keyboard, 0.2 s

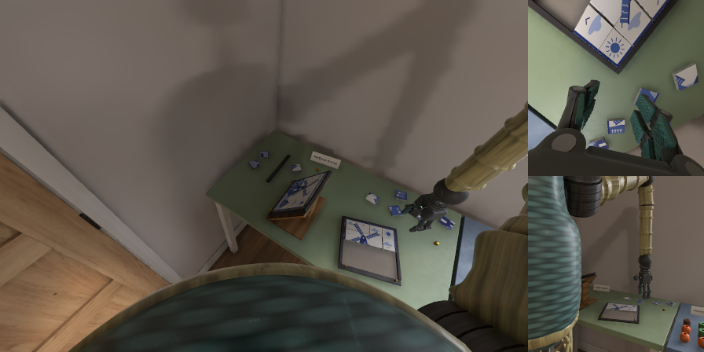R 597 787 422, 6 99 10, -9 -10 99, 63. Camera 882, 0 77 64, 100 0 0

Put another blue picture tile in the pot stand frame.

> d37 w16 k2 q6 j1
